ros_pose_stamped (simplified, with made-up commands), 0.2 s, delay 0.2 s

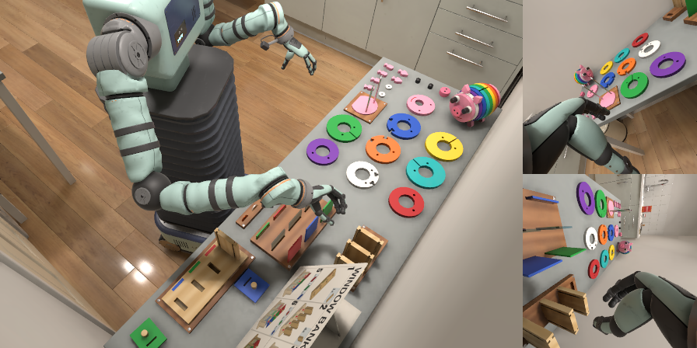R 559 -337 192, 63 -27 -73, 39 92 0, 25, tips 12 20 105, 18 58 105, 4 58 105. L 342 216 139, 0 0 -100, -100 0 0, 81, tips 13 10 103, 18 -89 104, 3 -90 105. Base. Camera 535 -814 1023, -18 54 -82, 96 28 -3
right_pose: {position: {x: 0.5587, y: -0.3375, z: 0.1920}, orientation: {x: 0.184, y: 0.911, z: -0.075, w: 0.362}}
right_gripper: {position: 0.0251}
right_thumb: {thumb_x: 0.0124, thumb_y: 0.0203, thumb_z: 0.1046}
right_index: {index_x: 0.0180, index_y: 0.0579, index_z: 0.1052}
right_middle: {middle_x: 0.0038, middle_y: 0.0582, middle_z: 0.1049}
left_pose: {position: {x: 0.3420, y: 0.2160, z: 0.1386}, orientation: {x: 0.707, y: -0.707, z: -0.001, w: 0.000}}
left_gripper: {position: 0.0806}
left_thumb: {thumb_x: 0.0127, thumb_y: 0.0103, thumb_z: 0.1033}
left_index: {index_x: 0.0178, index_y: -0.0890, index_z: 0.1043}
left_middle: {middle_x: 0.0034, middle_y: -0.0895, middle_z: 0.1052}
base: {forward: 0.0000, left: 0.0000, turn_left: 0.000}

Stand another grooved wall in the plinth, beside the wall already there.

right_pose: {position: {x: 0.6323, y: -0.3152, z: 0.1582}, orientation: {x: 0.188, y: 0.911, z: -0.076, w: 0.360}}
right_gripper: {position: 0.0252}
right_thumb: {thumb_x: 0.0126, thumb_y: 0.0207, thumb_z: 0.1046}
right_index: {index_x: 0.0180, index_y: 0.0575, index_z: 0.1050}
left_pose: {position: {x: 0.3421, y: 0.2159, z: 0.1388}, orientation: {x: 0.707, y: -0.707, z: 0.000, w: 0.001}}
